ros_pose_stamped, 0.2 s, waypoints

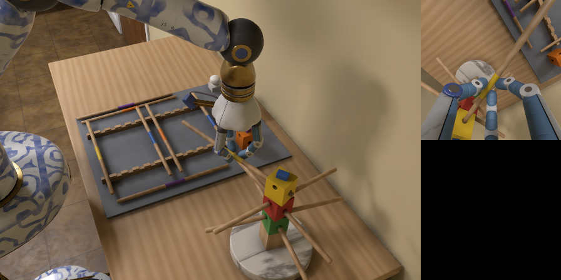R 553 -180 214, -1 0 -100, 92 39 -1, 14, tips 0 -14 147, 12 9 146, -13 9 147. Base. Camera 272 -706 807, 29 67 -68, 92 -40 0
pose: {position: {x: 0.5527, y: -0.1804, z: 0.2142}, orientation: {x: -0.552, y: -0.834, z: 0.003, w: 0.002}}
gripper: {position: 0.0144}
thumb: {thumb_x: 0.0000, thumb_y: -0.0144, thumb_z: 0.1472}
index: {index_x: 0.0124, index_y: 0.0092, index_z: 0.1463}
middle: {middle_x: -0.0129, middle_y: 0.0090, middle_z: 0.1467}
base: {forward: 0.0000, left: 0.0000, turn_left: 0.000}

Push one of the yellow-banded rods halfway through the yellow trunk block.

pose: {position: {x: 0.5684, y: -0.2177, z: 0.2140}, orientation: {x: -0.552, y: -0.834, z: 0.006, w: -0.005}}
gripper: {position: 0.0111}
thumb: {thumb_x: 0.0000, thumb_y: -0.0117, thumb_z: 0.1463}
index: {index_x: 0.0120, index_y: 0.0078, index_z: 0.1460}
middle: {middle_x: -0.0135, middle_y: 0.0077, middle_z: 0.1468}
base: {forward: 0.0001, left: -0.0002, turn_left: 0.000}
